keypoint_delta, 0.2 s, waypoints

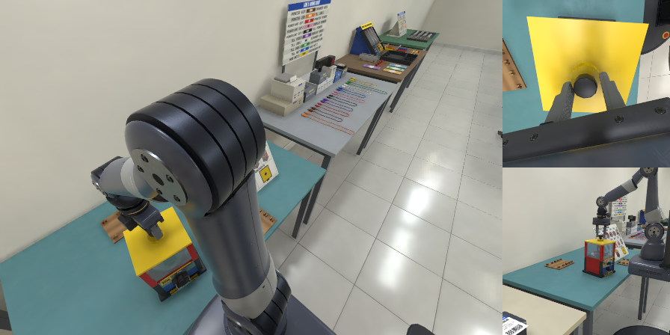R -281 533 290, 0 100 0, 83 0 -55, 39. Base. Camera 1560, 0 70 72, 100 0 0

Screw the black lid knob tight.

R499500500492500473511500526 B500500500
